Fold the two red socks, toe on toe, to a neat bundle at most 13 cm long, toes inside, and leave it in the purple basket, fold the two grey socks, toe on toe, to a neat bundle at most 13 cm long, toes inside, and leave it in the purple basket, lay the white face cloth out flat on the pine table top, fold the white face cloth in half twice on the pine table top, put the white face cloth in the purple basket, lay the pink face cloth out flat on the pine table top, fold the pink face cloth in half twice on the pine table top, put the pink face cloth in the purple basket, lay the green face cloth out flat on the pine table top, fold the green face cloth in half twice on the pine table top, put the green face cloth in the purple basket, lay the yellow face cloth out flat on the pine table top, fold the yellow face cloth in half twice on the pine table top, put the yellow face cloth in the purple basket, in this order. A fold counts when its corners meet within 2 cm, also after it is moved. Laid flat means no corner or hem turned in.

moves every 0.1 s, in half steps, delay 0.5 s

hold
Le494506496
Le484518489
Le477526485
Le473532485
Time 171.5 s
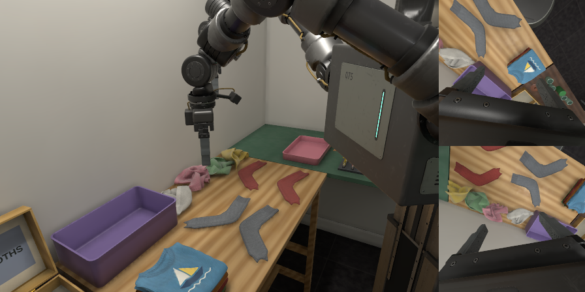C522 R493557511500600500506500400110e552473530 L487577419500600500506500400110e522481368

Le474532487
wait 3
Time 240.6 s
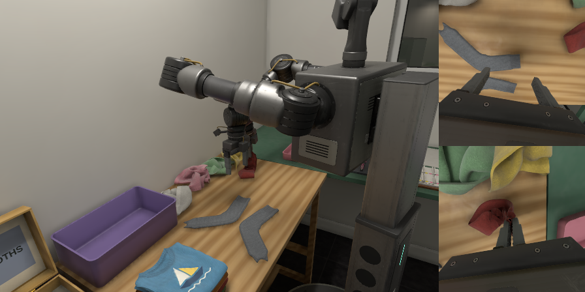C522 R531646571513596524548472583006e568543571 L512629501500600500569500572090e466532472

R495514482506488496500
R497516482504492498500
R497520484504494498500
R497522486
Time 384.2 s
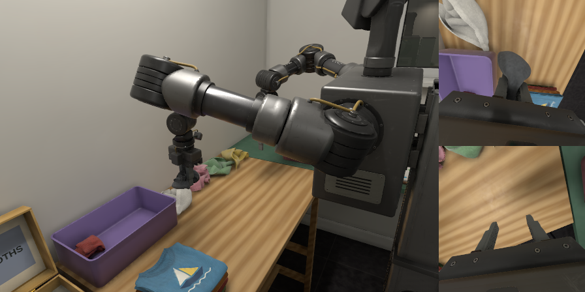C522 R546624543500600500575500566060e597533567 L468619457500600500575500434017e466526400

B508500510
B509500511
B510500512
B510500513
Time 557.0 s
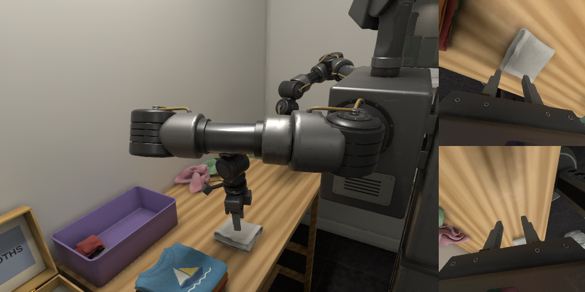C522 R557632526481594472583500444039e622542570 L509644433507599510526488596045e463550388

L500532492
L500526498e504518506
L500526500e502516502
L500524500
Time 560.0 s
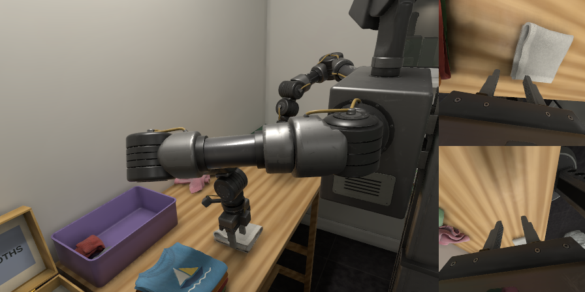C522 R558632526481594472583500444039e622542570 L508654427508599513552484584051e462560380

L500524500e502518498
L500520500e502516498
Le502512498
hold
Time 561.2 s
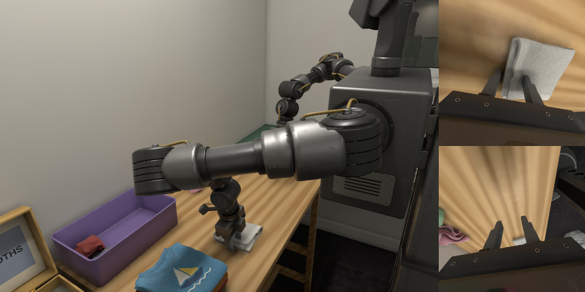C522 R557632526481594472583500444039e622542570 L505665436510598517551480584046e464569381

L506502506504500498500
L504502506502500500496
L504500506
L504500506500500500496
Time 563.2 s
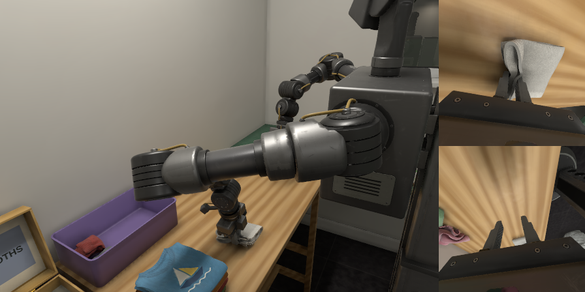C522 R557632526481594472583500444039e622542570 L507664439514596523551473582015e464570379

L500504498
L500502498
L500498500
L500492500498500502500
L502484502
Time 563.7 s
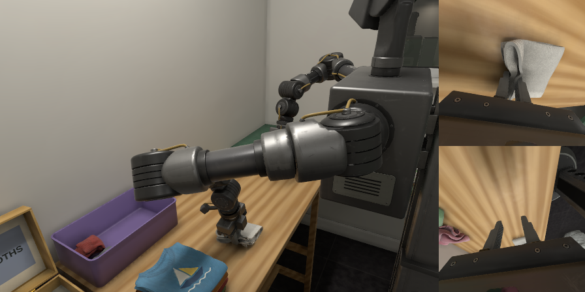C522 R557632526481594472583500444039e622542570 L507664439514596523551473582014e464570379

L504478504496500502500
L506470508496500502500e499468528
L508464510496500502500
L510462512496500502500
L510464512496500502500
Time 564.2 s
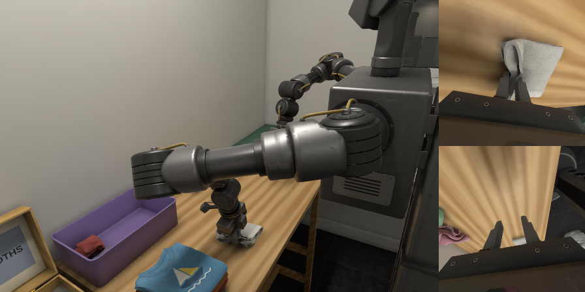C522 R557632526481594472583500444039e622542570 L507663439513597522551474582013e464570380

L506476508
L502492502498500502500
L500500500
hold
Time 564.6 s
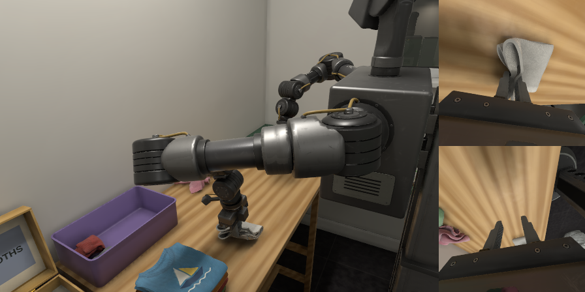C522 R557632526481594472583500444039e622542570 L508657441512597520551477583013e463565384

hold
L504484508
L507466514498500500500
L511450522496500502500
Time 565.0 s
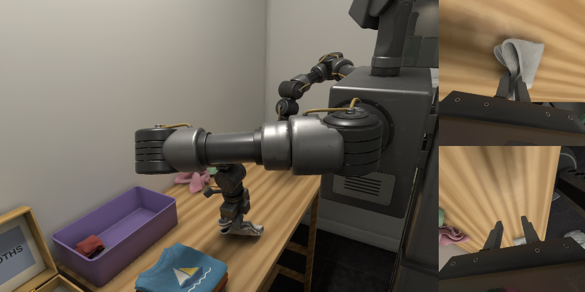C522 R557632526481594472583500444039e622542570 L509653443511598518551479583013e464561389

L513442524
L511436524496500502500
L507434520
L489432516498500502500e506434508
L470430511500500504500
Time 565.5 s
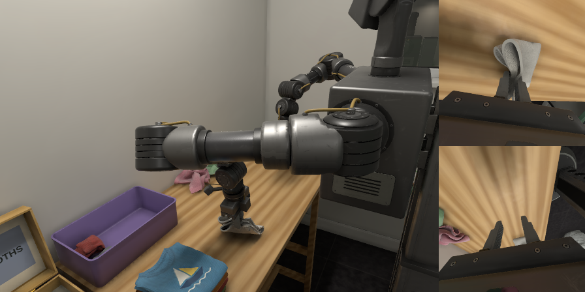C522 R557632526481594472583500444039e622542570 L510651444511598518551479584013e464558391

L450428512
L440426512498500504500
L431428514498500504500
L429430515
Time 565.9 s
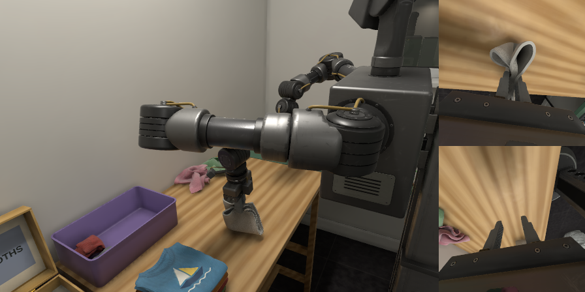C522 R557632526481594472583500444039e622542570 L512639448509598515551482584013e466548397

L425438515500500504500
L425446515500500504500
L421464515500500504500e504472488
L417478515502500504500
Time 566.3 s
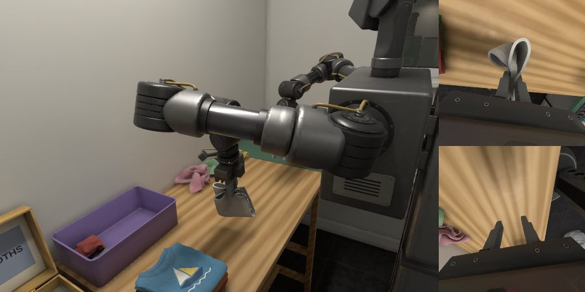C522 R557632526481594472583500444039e622542570 L503625451507599515552484584013e466536393

L411488515502500504500
L407490515502500504500
L405490515502500504500
L405492517502500506500
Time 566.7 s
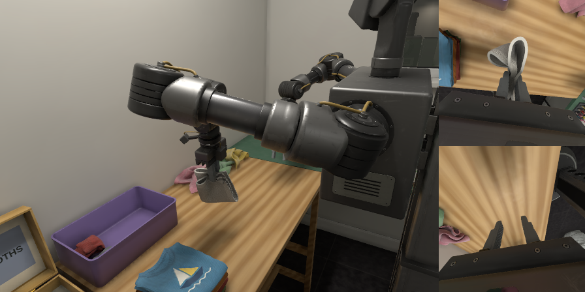C522 R557632526481594472583500444039e622542570 L489612454505599514552485584013e467527388

L407492517502500506500
L413492515504500504500
L417494515504500504500
L423496513502500504500
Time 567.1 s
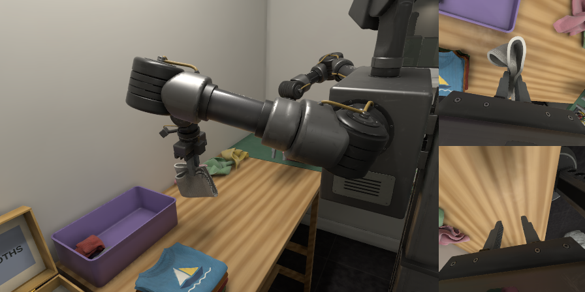C522 R557632526481594472583500444039e622542570 L472609457503599515552485584013e467525387

L436506512502500504500
L450516510
L458528510
L458532510
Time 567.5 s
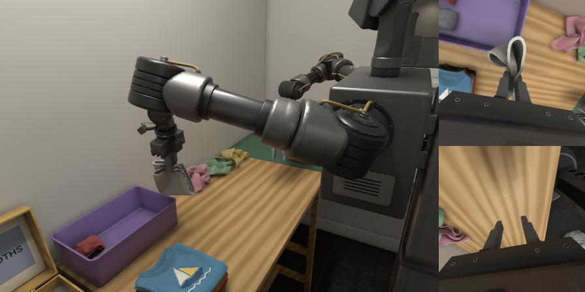C522 R557632526481594472583500444039e622542570 L454607460501599517553485584013e467526390

L460536509500500504500
L464534509
L472532507
L478524507502500502500
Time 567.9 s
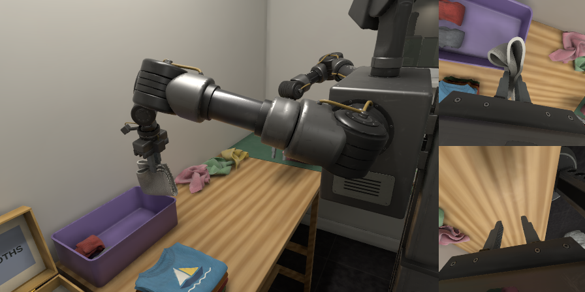C522 R557632526481594472583500444039e622542570 L441608462499598518553485583013e468528395

L486514503
hold
hold
hold
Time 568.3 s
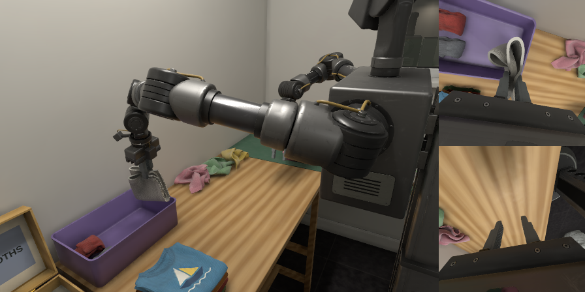C522 R557632526481594472583500444039e622542570 L433615464498598518553486583013e469533401

hold
hold
L500518498
L500536498502500498500
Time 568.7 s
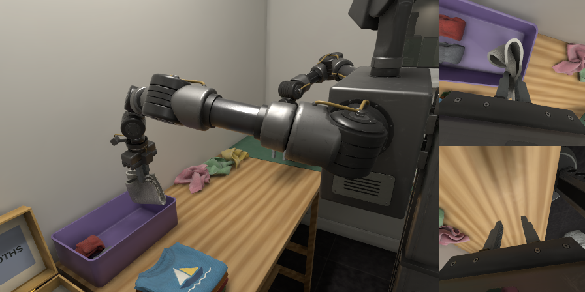C522 R557632526481594472583500444039e622542570 L430618465497598519553486583013e469536404

L498556498504500498500
L498562498504500498500
L498566496504500498500
L498562496
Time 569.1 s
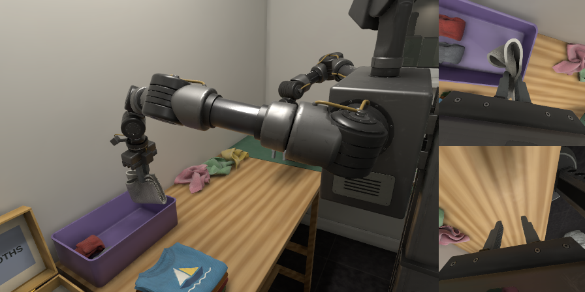C522 R557632526481594472583500444039e622542570 L430618465497598519553486583013e469536404

L496554492504500498500
L492544490506502498500
L489536484506500496500
L487534480506500496500
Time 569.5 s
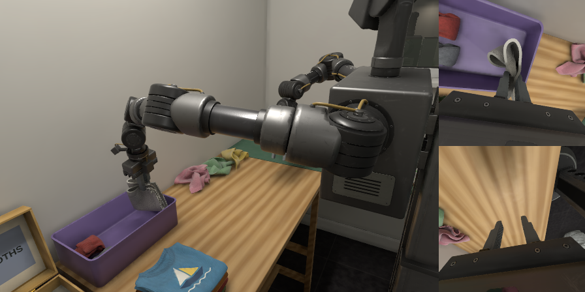C522 R557632526481594472583500444039e622542570 L430627465498598520553484583013e468542403

L487534478506502496505
L485536475506502496500
L483540473506500496500
L479546469504500498500
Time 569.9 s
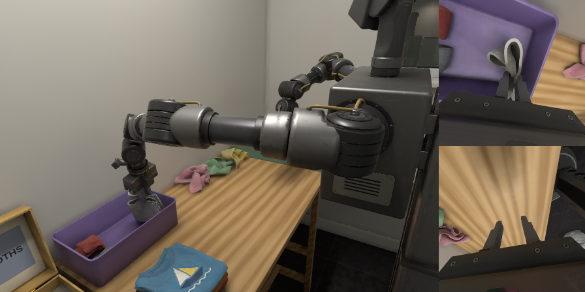C522 R557632526481594472583500444039e622542570 L429638464500597523553481582013e467550402

L477546465504500498500
L477542465504500498500
L481534471
L487524480500500502500
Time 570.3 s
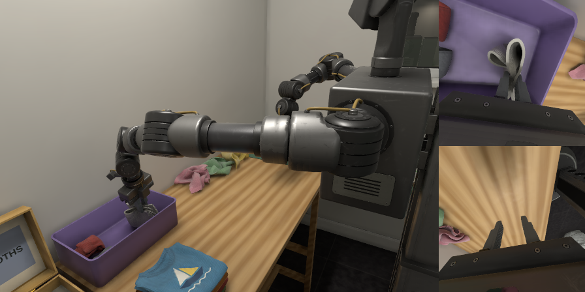C522 R557632526481594472583500444039e622542570 L426645460503596527553476581013e466555399

L491520486498500502500
L490516488496500502500
L492514490496500502500
L494510490
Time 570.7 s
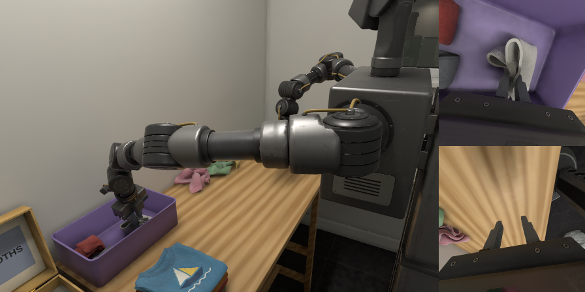C522 R557632526481594472583500444039e622542570 L422654453505595530553473580013e466563397

L496506494
L498502496
hold
hold
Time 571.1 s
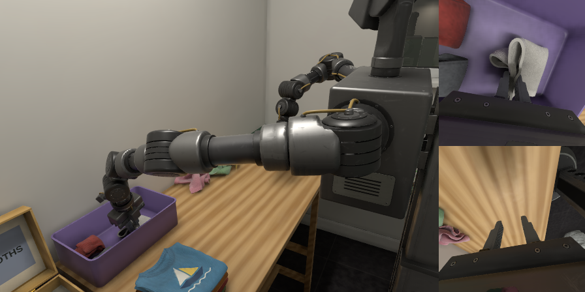C522 R557632526481594472583500444039e622542570 L420658450504596529553474581013e467566397

hold
L500500498
L498500496498500502510
L496500494498500502507
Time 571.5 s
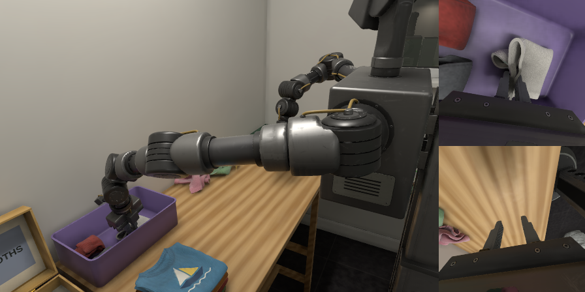C522 R557632526481594472583500444039e622542570 L419660448503596528553475581013e467567398

L496500494498500500517
L494502494
L496502494500500500516
L494502492500500502500
L494498490
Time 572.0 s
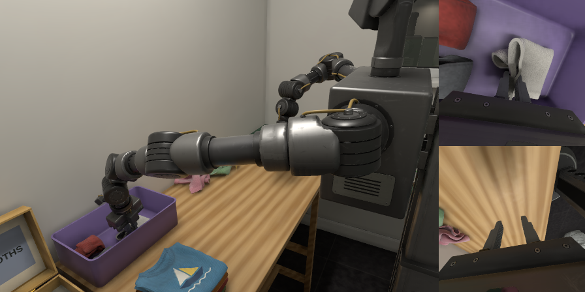C522 R557632526481594472583500444039e622542570 L418660448503596527553476581016e467567397

L493492486498500502500
L491486482498500502504
L489478478
L489472478498498500500
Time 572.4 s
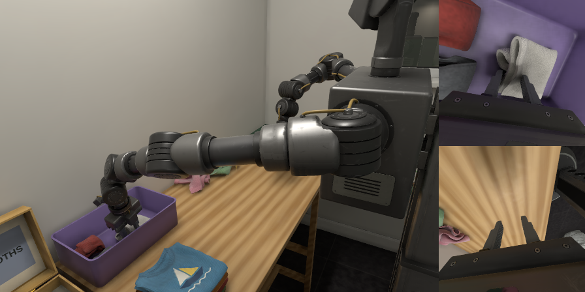C522 R557632526481594472583500444039e622542570 L418660447503596527553476581040e467567398

L497456484
L505442486498500500500
L510430488
L512430488e487436462
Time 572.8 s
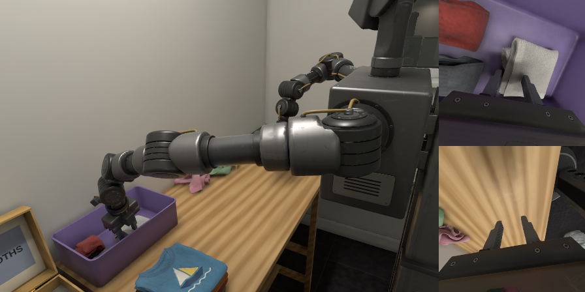C522 R557632526481594472583500444039e622542570 L416659444501597526554478581044e466566396

L514434495502500498500
L516444499
L516454501504500496500
L516462501504502496500
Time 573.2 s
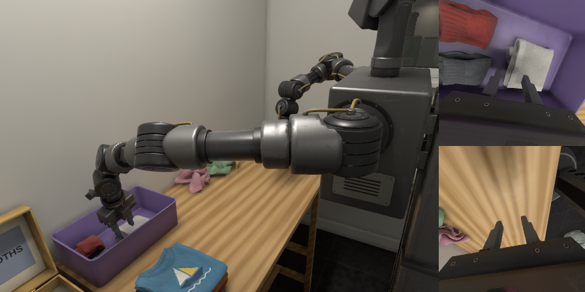C522 R557632526481594472583500444039e622542570 L415649441501597525553479582044e464559390

L510476500
hold
hold
hold
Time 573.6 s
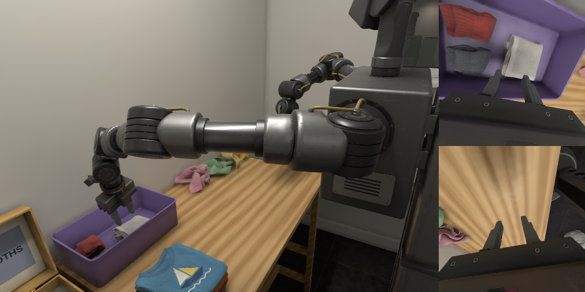C522 R557632526481594472583500444039e622542570 L418637440501597526553478582044e462548383

L500502496500488492500
L500502490501476486503
L499504486501468482500
L497504484501468482504
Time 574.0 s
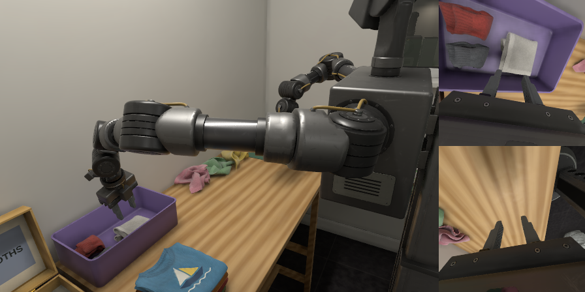C522 R557632526481594472583500444039e622542570 L420633440503596527553475581044e462545380

L497506482501468480500
L497504482501468480500
L495504478501468480500
L495504476501470482503
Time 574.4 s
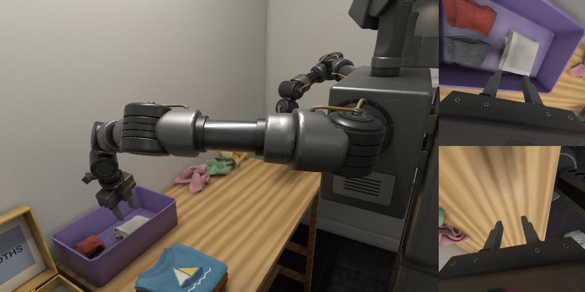C522 R557632526481594472583500444039e622542570 L420633439506596528543472586047e462546380

L495506474501470482500
L493506476501470482500
L493506476501468480500
L495506474501468480500
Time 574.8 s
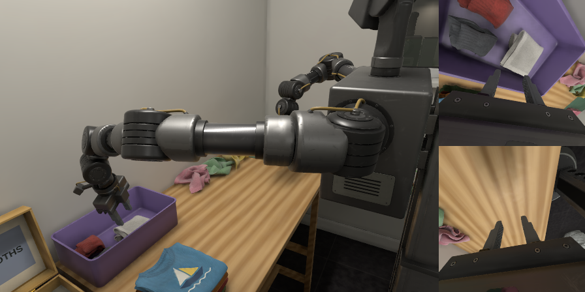C522 R557632526481594472583500444039e622542570 L419634435512594530520468593048e462549380

L493506474501470482500
L493506474499470482504
L493508474499470480500
L493506476501468480504
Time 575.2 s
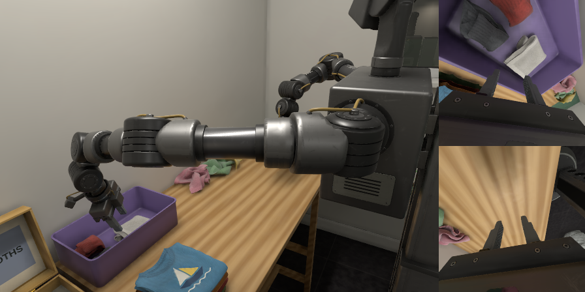C522 R557632526481594472583500444039e622542570 L418635430517592534496466594051e462552380

L493506476501468482500
L495506476501470482500
L495504478501470482500
L495504480501470480503
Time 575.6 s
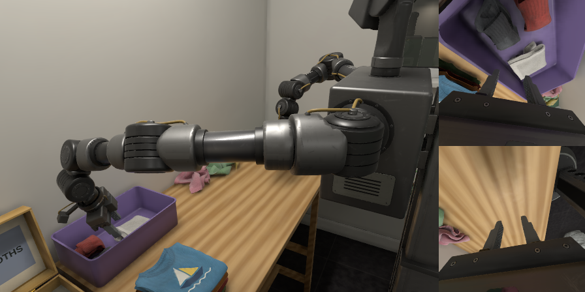C522 R557632526481594472583500444039e622542570 L417637425522590538472468591055e462555380

L495506482501468480500
L495506484499468482500
L495504486501470482500
L496504488501472482500
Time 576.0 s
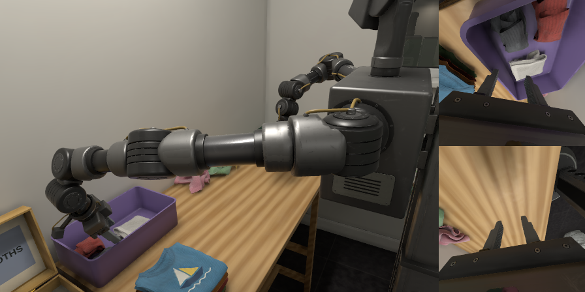C522 R557632526481594472583500444039e622542570 L415638421525587544449473582056e462559381

L498504492500482488500
hold
hold
hold
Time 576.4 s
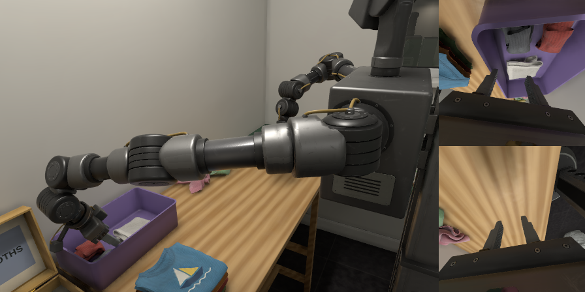C522 R557632526481594472583500444039e622542570 L414638417526583549430481569058e463563381

hold
hold
hold
R488498500506494506500 L500484502
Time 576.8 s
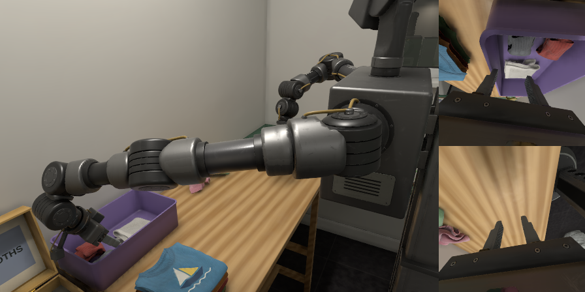C522 R557632526481594472583500444039e622542570 L414639416526581552422486561058e463565380

R476496501511488514500 L498470502
R466494501515486519500 L496456502
R460494501517484519500 L500454500498498500500
R452496502519480515500 L512456506496496500500e496464488
R448496504524476511503 L528464509492496500497e495468472
R450498504522478509500 L540470511490498500500e494478446
R454496502520480509500 L542472510490500498500e495486424
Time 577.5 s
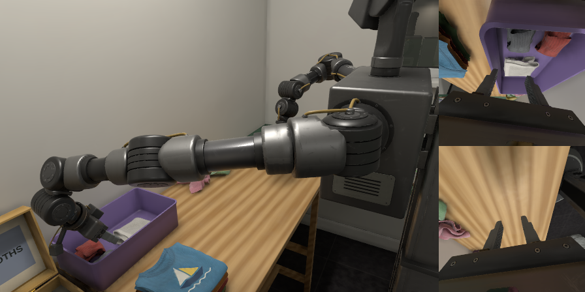C522 R554631526477594475585507448039e621542570 L413635416526581552422486561058e462563380

R454498502520480509500 L544470510490500500500e501494412
R448498504522478509500 L554468514490500500500e503488416
R440496508524476509500 L561464518488498502497e505480426
R436498508526474509500 L571470521488498500500e506476442
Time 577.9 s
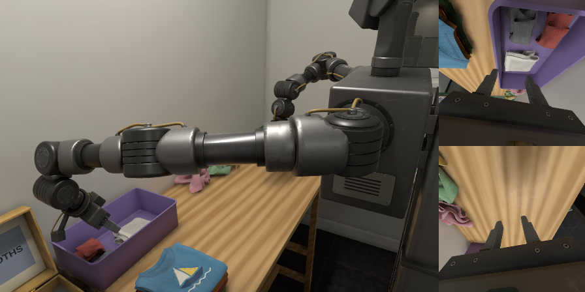C522 R545630527471595485590521463039e614541569 L416627418524583550420488559058e462556377

R434498506526474511500 L575474523488496500500e506476456
R434498504526474511503 L575478523488498500500e503470472
R436496504526474509500 L573482521490498498497e503468480
R438498504524476505500 L575488523498498494500e503474472
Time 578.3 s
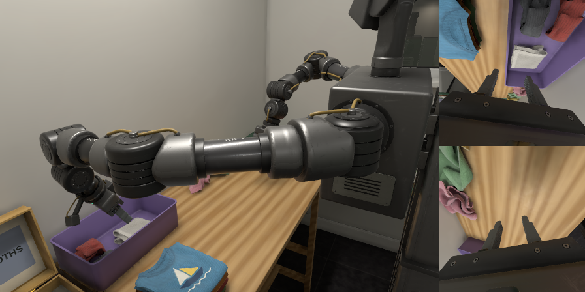C522 R535630528467594494593531480042e604540567 L426621420524587544420492560052e461554361

R440502504522480501500 L581496523506498492500e507494466
R438504502522482497500 L587500525512498490500e509512462
R436504502522482497500 L589500525514500489500
R438504500522482497500 L589500525514500489500
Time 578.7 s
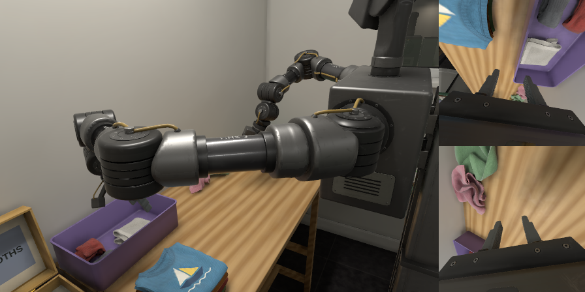C522 R522630529462592503592538503043e592539563 L440617424523590536419497558049e462549352

R440506502520484497504 L587502525512498488497
R444506502520484497500e444494456 L583500525512498490500
R450506502520482497505 L575500523512498490500
R458504502522482497500 L563500518514500491500
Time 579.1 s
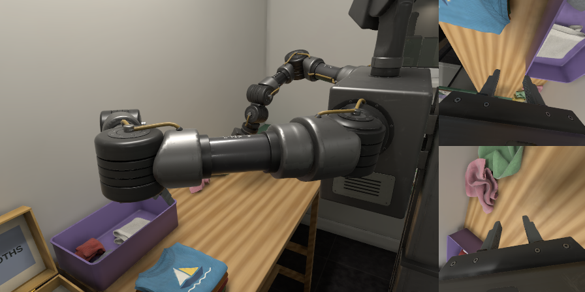C522 R512630530461591511591537519045e580538557 L453616428525588539418498557049e463547346

R466502501520484497500 L551498516512500490500
R482500501512490498500 L528498509508500492500
L512498504
hold
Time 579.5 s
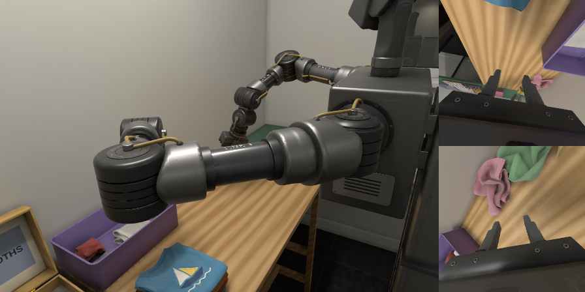C522 R498631530461590520588530537050e569537549 L472616434531582548417499556046e465552341

hold
hold
hold
B505500496
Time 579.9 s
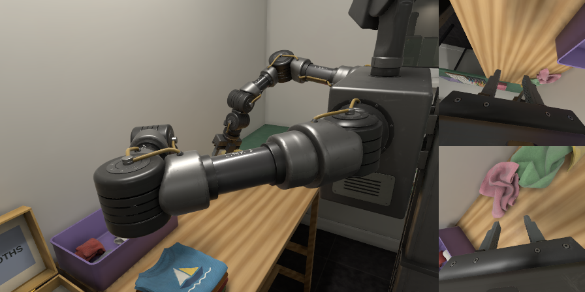C522 R492632530461588526585523548050e562537543 L481616436536577553417500555046e466556338

R500500500 B518500486
L498502502 B533499473
R494508508 L492506508 B541498461
B539498461
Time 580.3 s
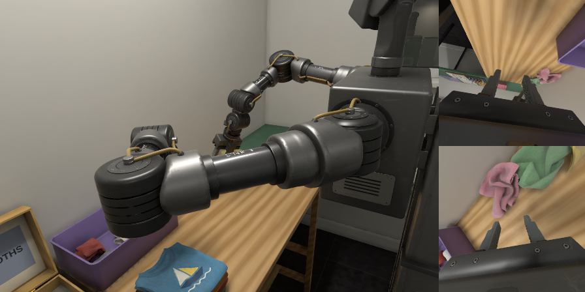C522 R493632530461588526585524548050e562537543 L481616436536577553417500556046e466556338

B527498472
L510494494500500502500 B512499484
R511486484 L515492485
hold
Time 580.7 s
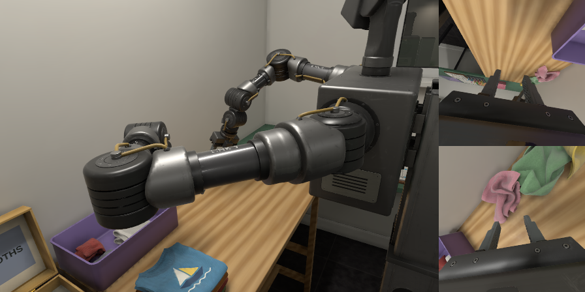C522 R489631538461588528586524545050e558537547 L474615445537576553419499558046e458556344

R511490486
hold
hold
hold
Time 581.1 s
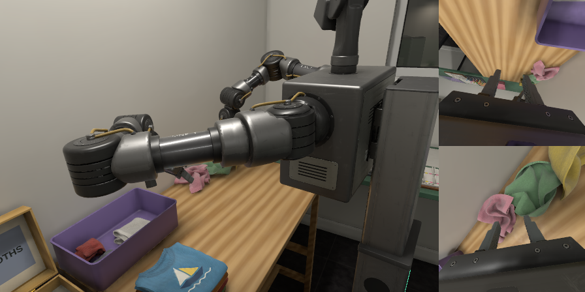C522 R488633554464589529589523539050e560537558 L466617462541577549423501564046e443556363

hold
hold
hold
hold
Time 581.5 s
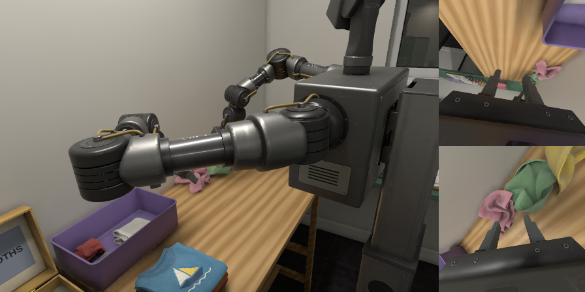C522 R490631551463588530589524539050e560537557 L470615458540577550423499563046e444556363

R508502500488508502500 L495510518498504510500 B500500500
R522500495476516503500 L495516530495508520497
R538494491468520505500 L498520542493510526500
R546494492466520505497 L502520550493510528500
